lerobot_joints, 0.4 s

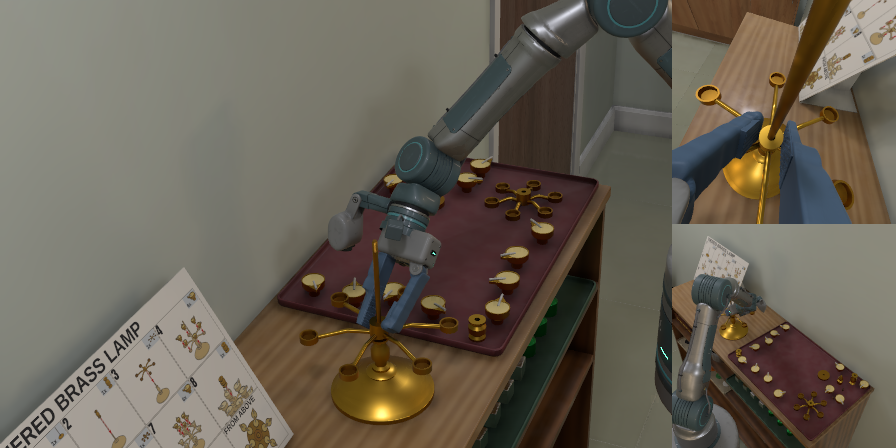R joints -10 33 104 76 34 66, 650 244 983, 35 62 -70, 87 -49 1, 27. Torso joints 165. Base. Camera 515 1593 1961, 11 -85 -51, -99 -9 -6
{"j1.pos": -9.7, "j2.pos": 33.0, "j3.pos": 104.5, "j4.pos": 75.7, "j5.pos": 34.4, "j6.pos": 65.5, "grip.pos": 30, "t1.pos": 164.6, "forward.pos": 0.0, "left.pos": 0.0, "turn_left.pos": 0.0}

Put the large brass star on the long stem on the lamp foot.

{"j1.pos": -9.7, "j2.pos": 33.4, "j3.pos": 104.7, "j4.pos": 76.3, "j5.pos": 34.3, "j6.pos": 64.9, "grip.pos": 0, "t1.pos": 164.7, "forward.pos": 0.1, "left.pos": 0.2, "turn_left.pos": 0.0}
